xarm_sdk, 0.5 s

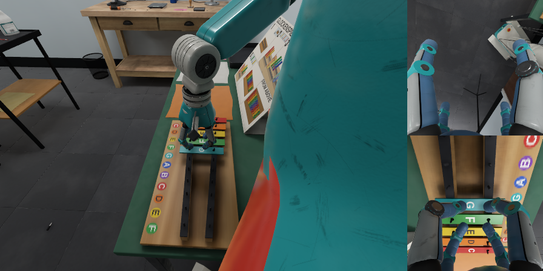R 291 -344 82, 1 -1 -100, 95 -30 1, 38, tips 0 -26 122, 25 0 122, 0 26 122, -25 0 122. L 486 271 508, -1 -1 -100, 0 -100 1, 126, tips 0 73 123, 73 0 123, 0 -73 123, -73 0 123. Base. Head -60 45. Camera 117 -70 423, 35 -61 -71, -87 -50 0
right.set_servo_cartesian([291.1, -344.3, 82.3, 179.5, 0.6, 72.4])
right.set_gripper_position(255)
right.move_thumb(0.0, -25.7, 122.0)
right.move_index(25.2, 0.0, 121.7)
right.move_middle(0.0, 25.5, 122.1)
right.move_ring(-24.7, 0.0, 121.9)
left.set_servo_cartesian([485.8, 271.1, 508.4, 179.6, 0.3, 0.1])
left.set_gripper_position(850)
left.move_thumb(0.0, 72.7, 123.1)
left.move_index(72.8, 0.0, 123.1)
left.move_middle(0.0, -72.8, 123.1)
left.move_ring(-72.8, 0.0, 123.1)
base.move(0.0, 0.0, 0.0)
head.move(-60.0, 44.9)

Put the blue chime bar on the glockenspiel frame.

right.set_servo_cartesian([210.2, -395.5, 91.0, 179.6, 0.6, 72.4])
right.set_gripper_position(279)
right.move_thumb(0.0, -27.0, 123.8)
right.move_index(27.2, 0.0, 123.4)
right.move_middle(0.0, 27.7, 123.5)
right.move_ring(-27.6, 0.0, 123.6)
left.set_servo_cartesian([485.3, 270.9, 508.7, 179.6, 0.3, 0.1])
base.move(0.2, 0.0, 0.0)
head.move(-60.0, 44.8)
